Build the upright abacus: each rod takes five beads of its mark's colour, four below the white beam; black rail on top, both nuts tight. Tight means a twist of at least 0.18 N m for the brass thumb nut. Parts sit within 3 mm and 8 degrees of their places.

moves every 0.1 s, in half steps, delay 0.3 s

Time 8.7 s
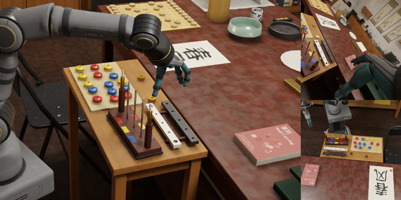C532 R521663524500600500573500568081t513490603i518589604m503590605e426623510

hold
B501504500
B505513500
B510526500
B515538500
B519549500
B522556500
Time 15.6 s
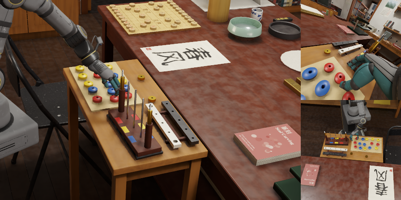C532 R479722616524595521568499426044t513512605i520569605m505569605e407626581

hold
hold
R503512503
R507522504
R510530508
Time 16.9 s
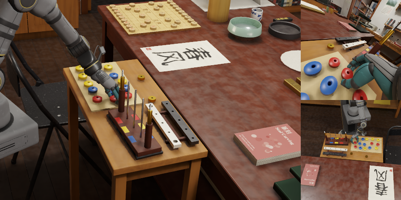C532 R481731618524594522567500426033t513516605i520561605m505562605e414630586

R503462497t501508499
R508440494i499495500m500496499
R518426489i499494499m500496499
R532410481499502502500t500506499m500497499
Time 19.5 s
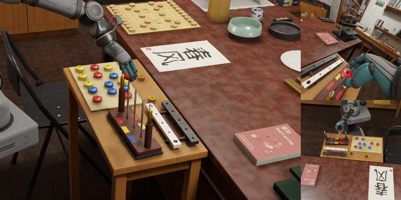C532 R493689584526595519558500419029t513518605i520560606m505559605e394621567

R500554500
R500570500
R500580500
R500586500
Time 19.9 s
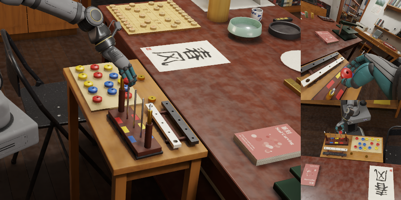C532 R493694583526595519558500419029t513518605i520560606m505559605e396621567

R502588501
R503586499
R501584498
R500570500
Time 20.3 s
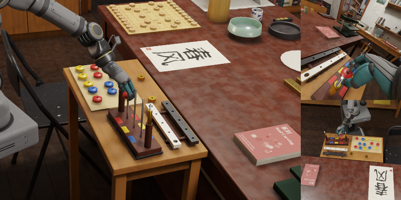C532 R493707583526595519558500419029t513518605i520560606m505559605e401622570

R500552500t500501500
R500530500t500501500i500499500
Rt500499500i500501500m500501500
Ri500502500m500502500
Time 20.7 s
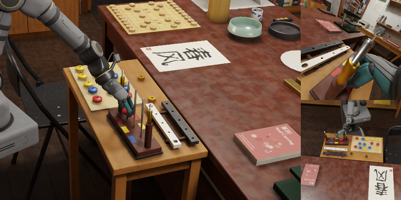C532 R493722583526595519558500419029t513518605i520560606m505559605e410625574

Rt500497500i500503500m500503500
Rt500496500i500504500m500504500
Rt500496500i500504500m500504501
hold
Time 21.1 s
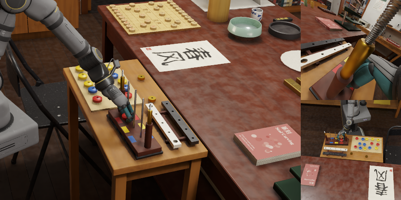C532 R493726583526595519558500419031t513517605i520561606m505560605e412626575

Rm500502500
hold
hold
hold
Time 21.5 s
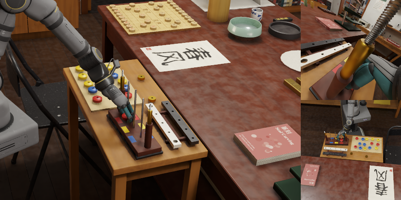C532 R493726583526595519558500419040t513513605i520566606m505565605e412626575

R485494489
R467488479t500498499i500502499m500502500
R447482476
R438482490t500499500
R437486532500504500500i500501500
R440490575499510502500
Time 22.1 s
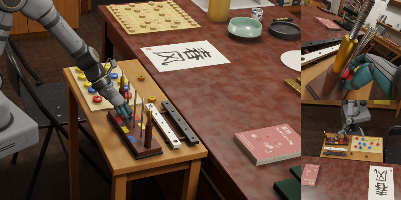C532 R489725581527594519558500419042t513512604i520566605m505566605e410625574

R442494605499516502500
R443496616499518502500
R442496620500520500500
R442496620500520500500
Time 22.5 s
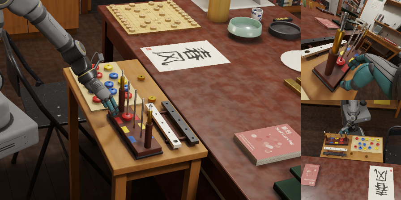C532 R478722588527594518555500417044t513511605i520568605m505567605e402622572

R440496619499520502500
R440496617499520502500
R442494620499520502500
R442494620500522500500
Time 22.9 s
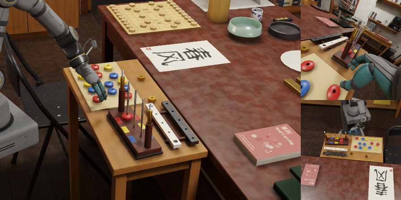C532 R468721609530594514545500410044t513511605i520568605m505567605e404624579

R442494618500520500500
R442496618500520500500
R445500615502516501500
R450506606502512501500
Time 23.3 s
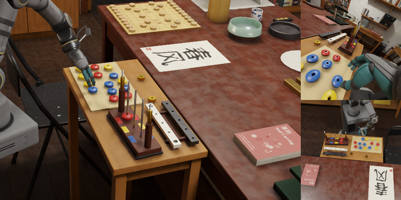C532 R457720630531595510533499405044t513511605i520568605m505567605e408629590

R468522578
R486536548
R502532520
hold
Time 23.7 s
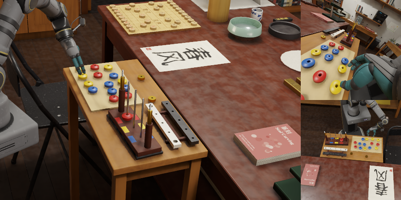C532 R447721650532595507523499403044t513511605i520568605m505567605e410638603

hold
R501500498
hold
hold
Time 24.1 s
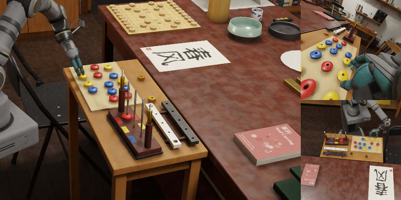C532 R447726654532595507523500403044t513511605i520568605m505567605e411644609

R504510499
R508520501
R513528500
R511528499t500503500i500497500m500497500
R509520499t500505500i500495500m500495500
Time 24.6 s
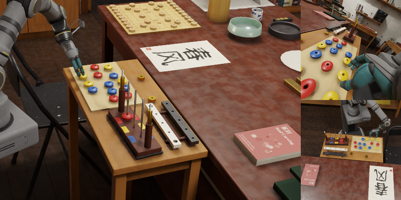C532 R447727654532595507523500403044t513511605i520568605m505567605e411644609

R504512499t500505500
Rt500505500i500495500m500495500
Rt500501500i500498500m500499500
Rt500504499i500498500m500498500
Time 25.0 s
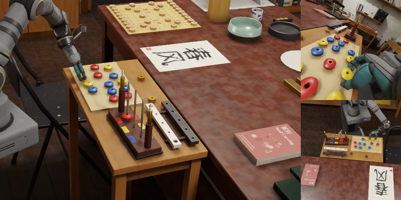C532 R448731654532595507523500403037t513514605i520565605m505564605e413646610

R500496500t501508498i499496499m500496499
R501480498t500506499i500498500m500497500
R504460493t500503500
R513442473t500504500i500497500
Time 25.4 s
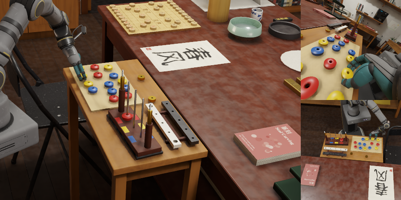C532 R448731654532595507523500403031t513518604i520562605m505561605e413647611

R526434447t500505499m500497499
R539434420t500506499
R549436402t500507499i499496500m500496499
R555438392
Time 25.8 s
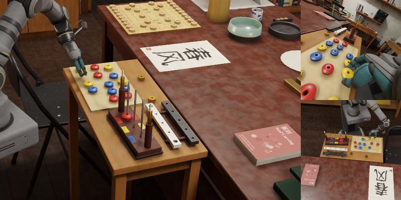C532 R449724652532595508523500403029t513519604i520561605m505560605e412644608

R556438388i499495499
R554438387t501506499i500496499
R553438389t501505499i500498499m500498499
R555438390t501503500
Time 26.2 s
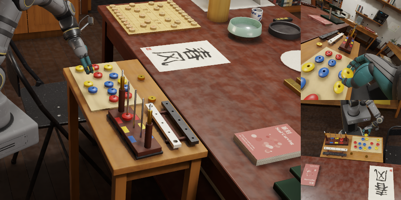C532 R458713635532595508523500403028t513519604i520561606m505560605e410632595

R555438390t500503500i500499500m500499500
R555438390i500498500
R555438390t500504499
R562442390t500503499
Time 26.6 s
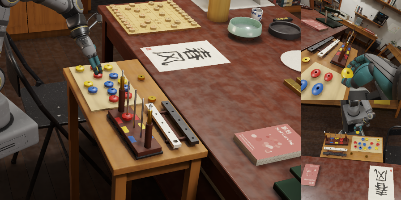C532 R467702615531595508523500403029t513518605i520560605m505559605e404625581

R567448392i499499500
R577458395t500502500
R582466399t500503500
R587478409t500504499i500497499
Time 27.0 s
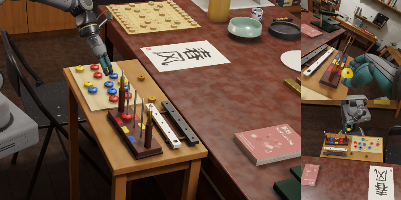C532 R477691595531595508523500403029t513518605i520561605m505560605e397621571

R583488420t500504499
R565508443i500498500
R540522467t500504499m500498499
R518522489t500507499i500497500m500497499
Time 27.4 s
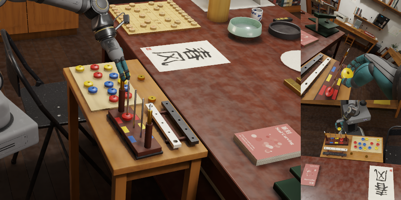C532 R492686578531595508523500403029t513518605i520561605m505560605e398621569

R505512497t500506499
hold
R500500500t500504499
Ri499498500m500498500
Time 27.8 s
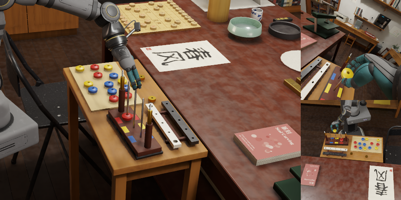C532 R499689572531595507523500403029t513519604i520561606m505560605e404623570

R502500501t500503500
R502508501t500503500
R504518501
R503524503t500502499i500499499m500499499
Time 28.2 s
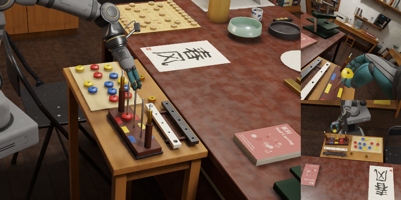C532 R499689572532595507523500403029t513519604i520560606m505560605e404623570

R501528503
R502540501t500502500
R502554501t500504500
R502570501t501509499i500496500m500496500
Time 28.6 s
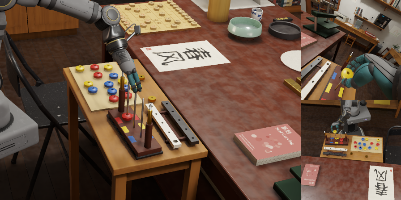C532 R499692572532595507523500403030t513518604i520560605m505559605e405623570

R500580500t501512498i499495499m500495499
R500586500t501510498
R500588500t501507499m500496499
R501586503t500505499i500497500m500497499
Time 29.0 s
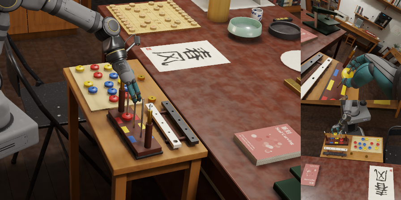C532 R499702572532595507523500403028t513519604i520560605m505560605e408624571

R502582501t500504499i500498500
R500568500t500503499i500499500m500498499
R500552500t500502500
R500528500t500501500i500499500m500499500
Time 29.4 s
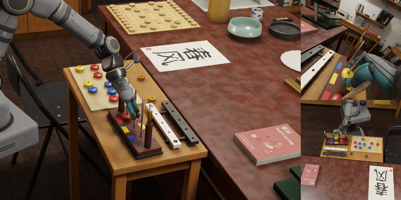C532 R499717572531595507523500403028t513519605i520560605m505560605e415627574

Rt501500500i500501500m500501500
Rt500499500i500502500m500502500
Rt500499500i500502500m500502500
Rt500498500i500503500m500503500
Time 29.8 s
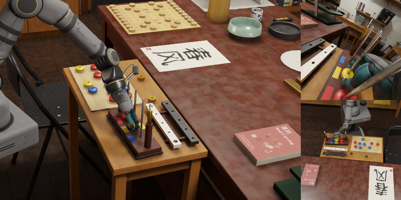C532 R499726572532595507523500403030t513518605i520560605m505560605e420630577

Rt500495500i500504500m500504500
Rt500496500
hold
Rm500501500
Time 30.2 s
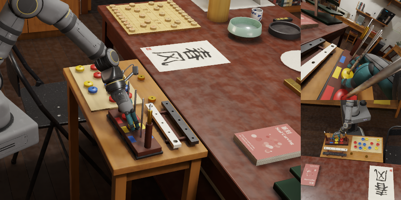C532 R499726572532595507523500403034t513516605i520563605m505563605e420630577

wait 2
R493484496
R482468492
R461460483
R445466482t500498500i500502500m500502500
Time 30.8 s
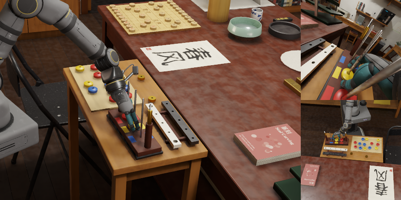C532 R499726572532595507523500403040t513513605i520566605m506565605e419630577

R432470501500498500500
R427472529500494500500
R427474567500484500500
R432478591499474502500
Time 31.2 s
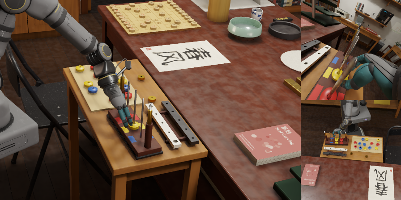C532 R492720569532594508523500403042t513512605i520566605m506566605e413626574

R441486609499468502500
R451492617499466502500
R466500623500468500500
R479504628502468501500
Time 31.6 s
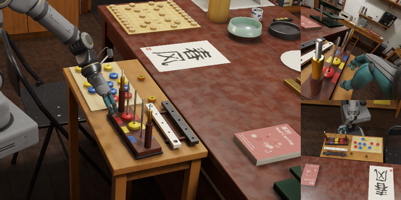C532 R479715581531594511534500406044t513511605i520567605m506567605e401622571

R492512628502466501500
R500516626501466503500
R511526621500472500500
R517534609500480500500
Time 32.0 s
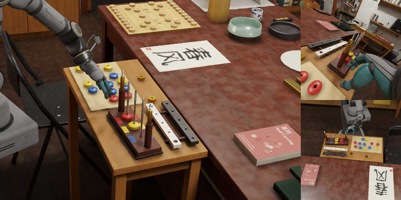C532 R473715606528594518554500416044t513511605i520567605m506567605e401623575

R518544580
R515546549502494501500
R510534522
hold
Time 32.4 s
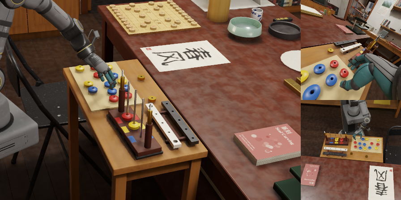C532 R475720624525595520565499424044t513511605i520567605m506567605e407626583

hold
hold
hold
hold
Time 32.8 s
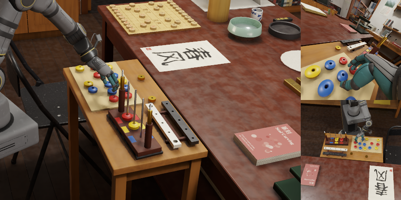C532 R476725629524595521566500425044t513511605i520567605m506567605e412630588

R503498499
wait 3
R504512501
R507522504
R509532505
R509530505t500503500i500497500m500497500
R505522504t500506500i500495500m500495500
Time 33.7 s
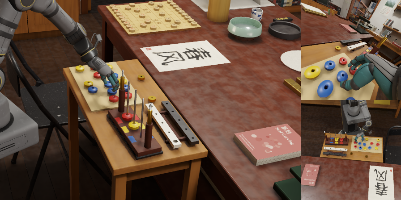C532 R476725629524595522566500425044t513511605i520567605m506567605e412630588

R503512503i500495500m500495500
Rt500505500i500495500m500495500
Ri500498500m500499500
Rt500507498i499496499m500497499
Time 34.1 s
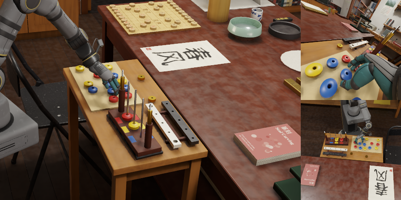C532 R478731630524595521566500425039t513514605i520565605m506565605e415633591

R501496498t500508498i499496499m500496499
R503480499
R505458497t501506499
R513434492500502500500
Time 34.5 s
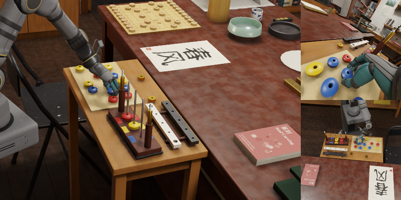C532 R478731630524595522566500425029t513519604i520560605m506561605e415633591

R527416483500504500500i500496499m500496499
R542402469500510500500t500507499
R552396456500516500500
R558398439500522500500t500508499
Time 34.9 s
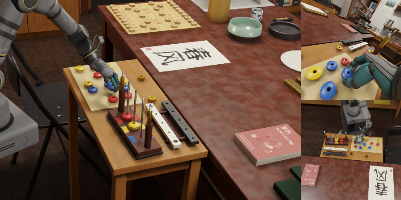C532 R478725630525594522566500425029t513519604i520560605m506560605e414631589

R557404424500524500500
R553416410500526500500
R548426398500526500500
R543440390500524500500t501506499i500497500
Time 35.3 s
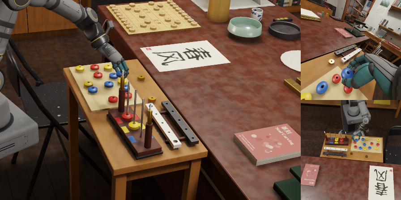C532 R487708622526594520559500420028t512519604i520560605m506560605e410627582

R539450380500524500500t501505499
R532464376498524499500m499497499
R530472371498526499500t501504499i499498500m499498500
R526480370498524499500t501503500
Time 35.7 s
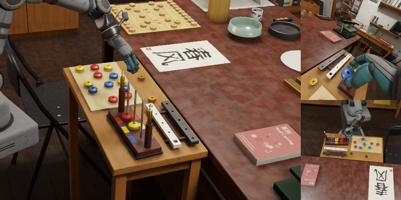C532 R495694605529594516546501411028t512519604i520560605m506560605e408625576

R524482369500524500500m500499500
R520486376500520500500t500503500
R518488388500514500500t500502500i500499500m501500500
R514502418
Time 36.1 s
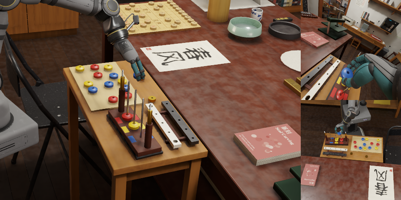C532 R501688579531594510531500405029t513519605i520560605m505560605e406623571

R510516451t500501500
R505520478498502499500
hold
Ri500499500
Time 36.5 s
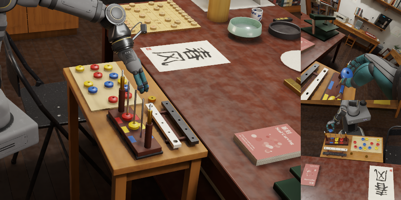C532 R504686562532594508523501403029t513518605i520560606m505560605e406623568

hold
hold
Rt499501500
hold
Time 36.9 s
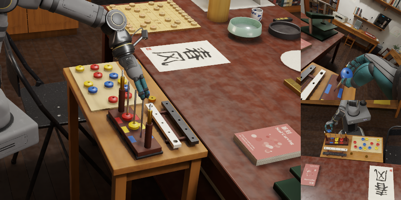C532 R504689559532594507523500403030t513518605i520560606m506560605e407623568

R499500502
hold
Rt501501499
R502500501
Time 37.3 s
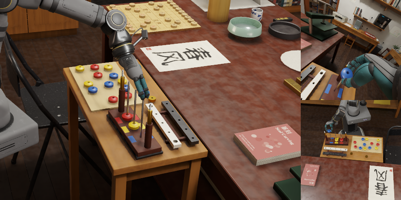C532 R504689559532594507523500403030t512518605i520560606m506560605e407623568

hold
hold
R500510500t500505499i500498499m500499499
R500518500t500507499i500497499m500498499
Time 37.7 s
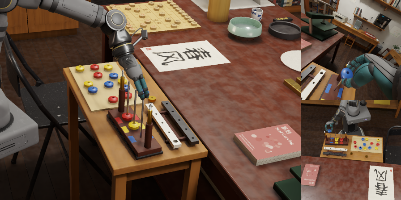C532 R504689559532594507523500403030t513518605i520560606m506560605e407623568

R500526500
R502528501t501508498i499496499m500497499
R502540501t501508499
R502554501t501507499m499496499
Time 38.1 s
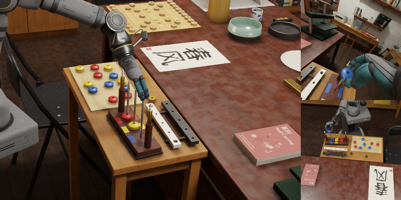C532 R504690559532594507523500403028t512519604i520560605m506560605e407623568

R500570500
R500580500m500497500
R500584500t501506499m500498500
R502586501t501505499m500499500
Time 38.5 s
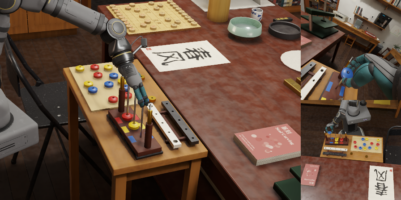C532 R504697560532594507523500403027t512520604i520560605m505559604e409624569

R502586501i500497500
R499582502t501504500i500498500
R499568502t501503500m500499500
R500552500t500502500i500498500
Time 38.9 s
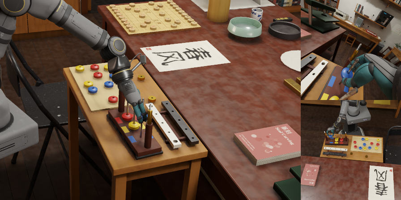C532 R504712559532594507523500403028t512519604i520560605m505559605e415627571

R500530500t500501500i500499500m500499500
Rt500500499i500501500m500501500
Rt500499500
Rt500498500i500502500m500502500
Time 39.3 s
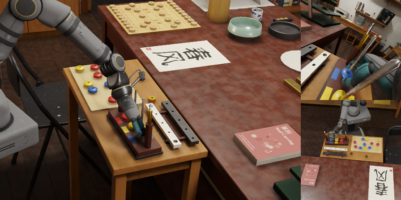C532 R504725560532594507523500403028t513519605i520560605m505559605e422631573

Rt500497500i500503500m500503500
Rt500496500i500504500m500505500
hold
hold
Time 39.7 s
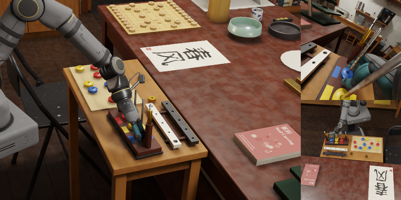C532 R504726560532594507523500403031t512518604i520561606m505560605e423631574

hold
hold
hold
R485494493
R467490485t500498500i500502500m500502500
